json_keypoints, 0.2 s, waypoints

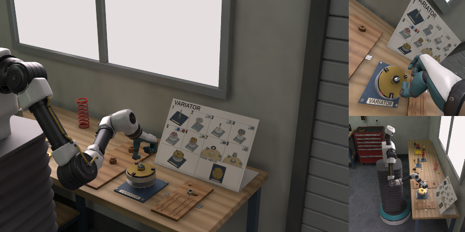R 381 -384 140, 0 0 -100, 95 -32 0, 25, tips 16 19 107, 16 75 109, 7 43 74, -10 40 66, -21 39 60. Base. Camera -1043 -1230 1028, 82 41 -40, 45 -89 0
{"arm": {"points": [381.2, -383.7, 260.3, 359.4, -376.9, 140.4, 402.1, -391.1, 140.3], "thumb": [16.2, 19.2, 107.0], "index": [16.1, 74.9, 108.6], "middle": [6.6, 43.5, 74.0], "ring": [-10.0, 40.4, 65.7], "little": [-21.5, 38.8, 59.6]}, "base": [0.0, 0.0, 0.000]}

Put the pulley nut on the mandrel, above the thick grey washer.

{"arm": {"points": [381.2, -383.8, 260.3, 348.4, -373.3, 140.3, 413.3, -394.9, 140.2], "thumb": [16.3, -0.6, 123.6], "index": [14.5, 97.4, 124.8], "middle": [6.6, 43.5, 73.9], "ring": [-10.1, 40.4, 65.8], "little": [-20.7, 39.0, 59.1]}, "base": [0.0, -0.1, 0.000]}
